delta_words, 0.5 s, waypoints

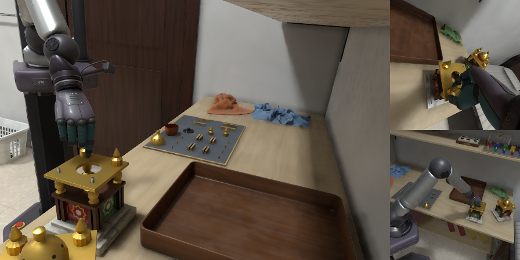R -233 299 589, 0 100 0, 54 0 -84, 11, tips 14 29 124, 15 65 126, 6 45 69, -10 42 62, -22 40 56. Camera 472, 3 37 93, 100 -8 0

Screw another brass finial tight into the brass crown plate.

R right 0 tipaway 0 close 3t484503499i515497500m500500500r500500500l500500500
